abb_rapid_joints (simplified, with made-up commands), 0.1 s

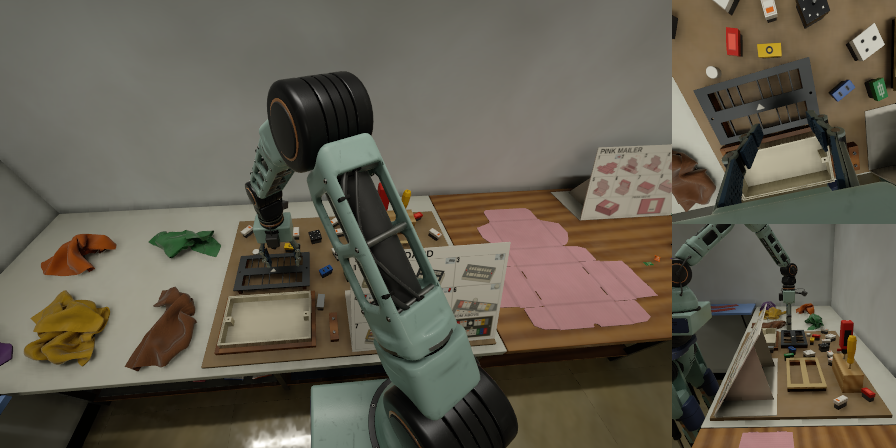R joints -27 43 5 98 -5 39 34, 474 260 125, -1 -1 -100, 0 -100 1, 77. Torso joints 423. Base. Camera 0 129 780, 69 -5 -73, -8 -100 0
MoveAbsJ [-27.0,43.4,4.6,98.1,-5.2,39.3,34.4], v10, fine, tool0;
g_MoveTo 76.9;
Set_torso [423.2];
Set_base [0.0,0.0,0.0];

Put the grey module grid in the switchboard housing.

MoveAbsJ [-30.2,48.1,4.3,93.1,-5.0,39.0,37.0], v300, fine, tool0;
Set_base [-0.2,0.1,0.0];
